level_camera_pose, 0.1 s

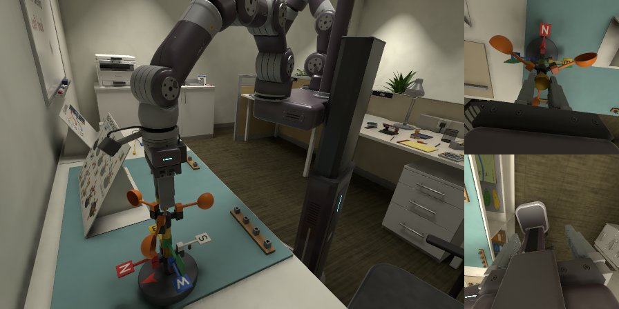R 187 184 1248, 0 100 0, 65 0 76, 94. L -122 281 413, 1 100 0, -48 0 88, 29. Base. Camera 528, 2 39 92, 100 -6 0
R547546562500600500565500576094 L469570353501600500452500588029 B500500500

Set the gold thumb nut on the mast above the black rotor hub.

L469571353502600500452501588000
